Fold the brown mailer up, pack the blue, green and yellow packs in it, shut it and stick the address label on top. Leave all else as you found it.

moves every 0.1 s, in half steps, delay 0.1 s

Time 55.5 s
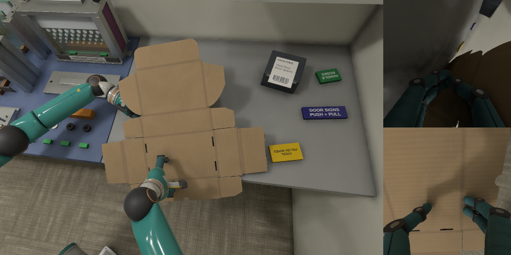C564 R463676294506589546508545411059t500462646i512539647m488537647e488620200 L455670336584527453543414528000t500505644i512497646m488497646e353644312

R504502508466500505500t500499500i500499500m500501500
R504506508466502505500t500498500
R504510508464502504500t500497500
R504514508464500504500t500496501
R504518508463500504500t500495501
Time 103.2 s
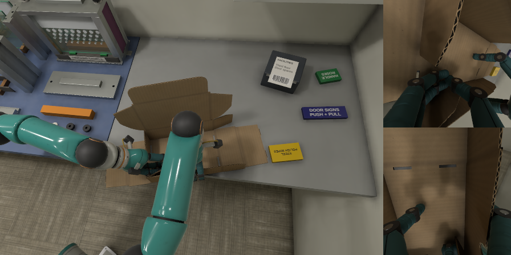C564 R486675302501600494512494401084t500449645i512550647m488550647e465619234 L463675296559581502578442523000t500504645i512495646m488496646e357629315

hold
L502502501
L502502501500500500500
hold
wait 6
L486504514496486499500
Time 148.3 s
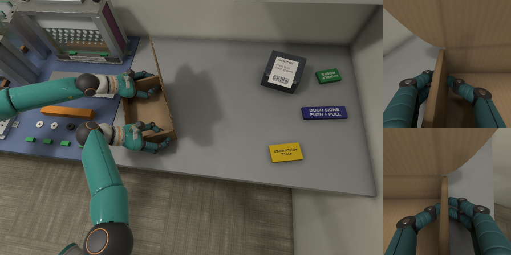C564 R461673322577562517526494404005t500485643i512508645m488506645e446622246 L449676376576556532527517405003t500506642i512484646m488487645e342625322

R502530501
R502530501497502484500
hold
hold
R502528501499502485500 L497532497496502501500
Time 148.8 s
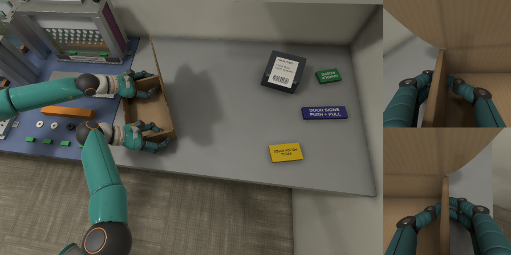C564 R461673322576562516527492404005t500485644i512508645m488506645e446622246 L449676376576556532527516405003t500506642i512484646m488487645e342625322

R502524501501502485500 L498528499491502501500
R502520501504502489500 L498522499487502502500
R502514501507502492500 L497514501483502500500
R503508503507500492500 L497508501480504501500
R509504503508498495500 L496504501480502501500
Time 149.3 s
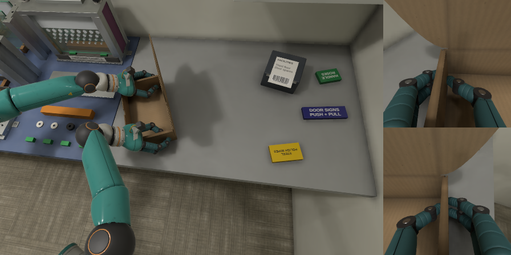C564 R461673322575563519527498404005t500485644i512508645m488506645e448622245 L449676376576559526529506404003t500505642i512485646m488485645e343626321

R523502506506490494500 L492502497485494501500
R537502509504482495500 L491500495489488500500
R543502509504478495500 L489502490494484500500
R545502510501476496500 L488504487496480501500t500484490i500518492m500520492
R547502513499474496500 L488504485494480500500
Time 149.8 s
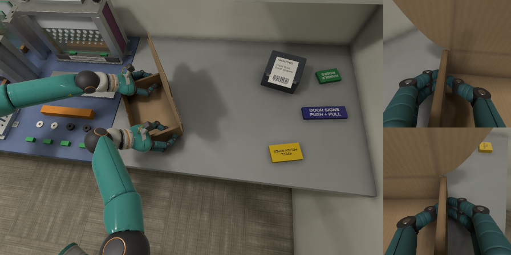C564 R469673325570562535544500410005t500485644i512507645m488506645e458620240 L447676376570561537546502411004t500505642i512485646m488484645e342618322

R545504516501474496500 L489506483494478498500
R545504516501474498500 L489506479496478499500
R544504518501472498500 L491506478496478499500
R546504521501472496500 L495506479496476499500
R545504523501472496500 L496506477497478497500
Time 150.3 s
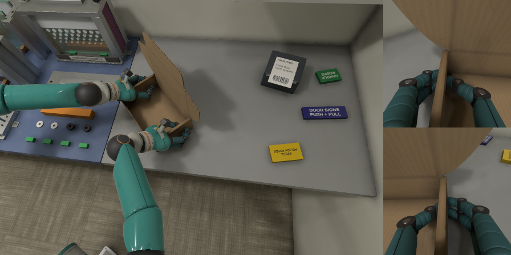C564 R479673330559562552566500425005t500485644i512507645m488506645e467618232 L445676373558561554568502426004t500505642i512484646m488484646e342617323

R542504524501474498500 L498506476497478497500
R541504523501474498500 L499506474497478497500
R540504525503472497500 L501504473497478497500e515502495
R537504526503472497500 L502504471499478496500e517502493
R535504527501474496500 L502504471499478496500
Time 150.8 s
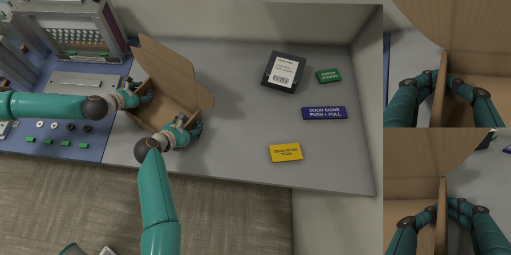C564 R487673336544562565582501443005t500485644i512507645m488506645e473618227 L443676369543561566583502444004t500504642i512484646m488484646e347618321

R535504527501474496500 L505504470499478496500t500485491i500519492m500521490
R532504529503474499500 L506504470499478496500
R528504527503474499500 L507504469499480496500
R523502523503480497500 L508504473499486496500
R517502519503488497500 L507504479499492496500
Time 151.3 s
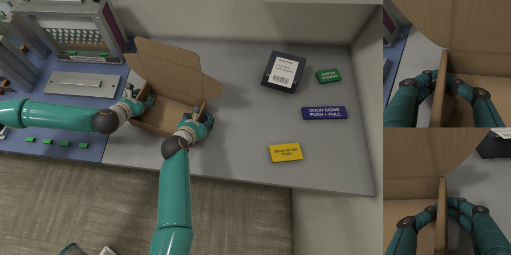C564 R494673342528562573593501464005t500485644i512507645m488506645e472619227 L443676363526562574594502466004t500504642i512484646m488484646e356619317

R510502512503494497500 L505504485499498496500
hold
hold
R500500500500500500500t500509497i500495499m500493498 L500500500500500500500
hold
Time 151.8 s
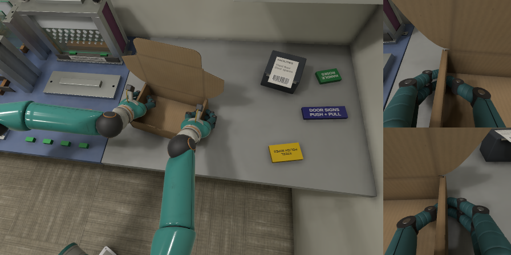C564 R494673342525563574595501468005t500485644i512507646m488507646e472619227 L443676363522562575595503470003t500505642i512485646m488485645e358619316

hold
Ri500493498m500492497
R501502503
hold
R500500500500500500500 L500500500500500500500
hold
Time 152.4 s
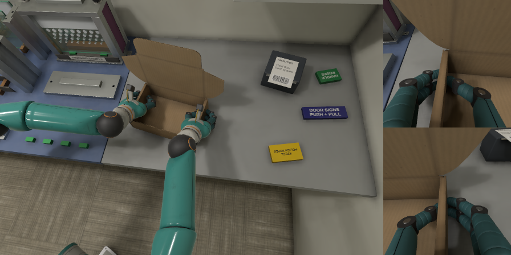C564 R494673342525563574595501467005t500484644i512507646m488506646e472619227 L443676363522562575595502470003t500505642i512485646m488485645e358619316

Li500517493
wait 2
Rt500505498i500497498m500496498 Lt500492496i500509497m500511496
Rt500501500i500499500m500499500 Lt500501500i500501500m500501500
Rt500498500i500502500m500502500 Lt500501500i500499500m500499500
Rt500497500i500503500m500503500 Lt500502500i500497500m500497500
Rt500496500i500504500m500504500 Lt500503500i500497500m500497500
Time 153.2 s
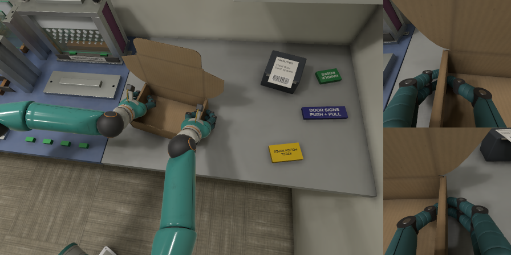C564 R494673342525563574595501467008t500483645i512508647m488508646e472619227 L443675363522562575595503470007t500507643i512483646m488483646e358619316

Rt500492500i500512500m500512500 Lt500513501i500492500m500492500
Rt500484500i500520500m500520500 Lt500517502i500490500m500489500
Rt500477501i500524501m500524501 Li500494500m500493500
Rt500479500i500524500m500524500 Lt500508501i500498500m500499500
Rt500489500 Lt500504501m500501500
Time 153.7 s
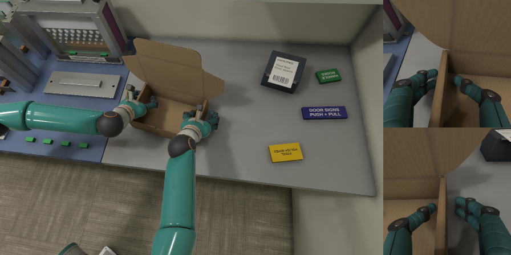C564 R494673342525563574595501467050t500462646i512530647m488530647e472619227 L443675363522562575595502470034t500524645i512474647m488473646e357619316

Rt500497500
Rm500504500
Rt500501500 Lt500501500
hold
R501498503 L501500498501502498500
R502496505501502498500 L503498492499506496500
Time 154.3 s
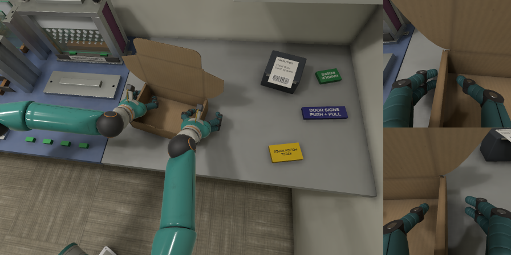C564 R494673342525563574595501467069t500456645i512542647m488542646e472619227 L443675363522562575595502470036t500527645i512474647m488474646e357619316

R501482503 L499486491497506497500
R498462495495500502500 L489468494496504501500
R498444487489500507500 L482450491491502501500
R499434480484498509500 L478438490487502502500
R498436470482498515500 L476434485482506502500
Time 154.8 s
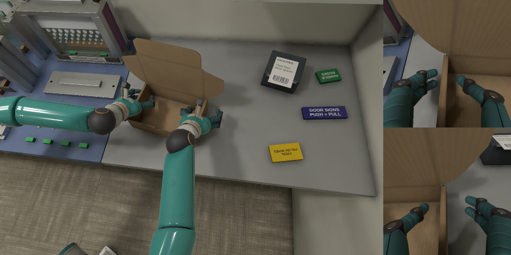C564 R494663341524567570594501467069t500456645i512542647m488542646e473611226 L440667360526566571594499466036t500527645i512474647m488474646e351613320

R500442458482504521500 L473438480478510503500
R500456441484514526500 L464450470480516503500
R497472420486528533500 L451460454486526503500
R497484403486542538500 L438474442490536503500
R495490396486550540500 L431486431493542502500
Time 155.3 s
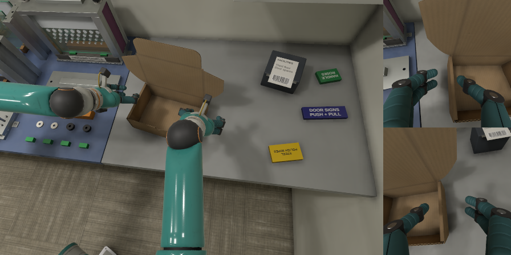C564 R494651321514582555583520448069t500456645i512542647m488542646e481601214 L428652349537577553585495448036t500527645i512474647m488474646e332604324

R496492394486552538500 L427492427495546502500e393482508
R496494394485554535500e523470430 L425492426497546501500e393478502
R494494392484556533500 L427492427500546500500e397482491
R494492394485558531500 L431492431501544498500e399484485
R496496394483558528500 L443498441501536498500
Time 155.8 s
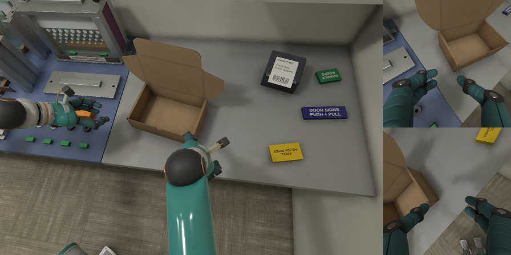C564 R492649291510592537538531413069t500456645i512542647m488542646e488594195 L409650328555577532556495417036t500527645i512474647m488474646e304599323

R496496394484560526500 L462498459501526498500
R496496392482560526500 L479500475498516499500
R496494392481560523500
R496494394481562519500
R496496392479564516500 L499502502500500500500
